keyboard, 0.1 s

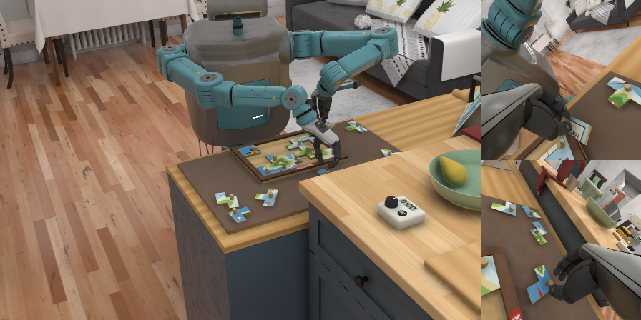R 207 901 1623, -1 100 1, 78 1 -62, 19, tips 15 30 124, 23 64 125, 7 63 125. L 226 887 1909, 1 100 0, 39 0 -92, 5, tips 15 -35 124, 24 -55 126, 6 -55 125. Base. Camera 968, -3 48 88, 100 6 0

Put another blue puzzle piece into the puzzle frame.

R> f1 L> a10 s2 q7 x5
